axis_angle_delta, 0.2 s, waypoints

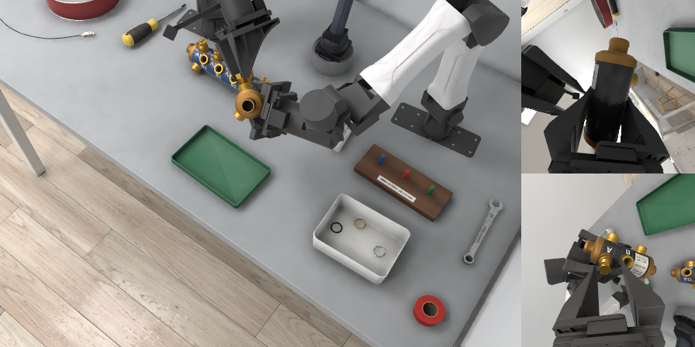R 344 -51 1039, 37 67 -64, -27 -58 -77, 42. L 340 -25 980, 0 -99 -15, 66 11 -75, 52. Camera 940 320 1836, -46 -25 -85, -50 86 2

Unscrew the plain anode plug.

right position: -0.1 0.1 0.0; rotation: 0.36 0.68 -0.63 18.9
left gripper: 4.2
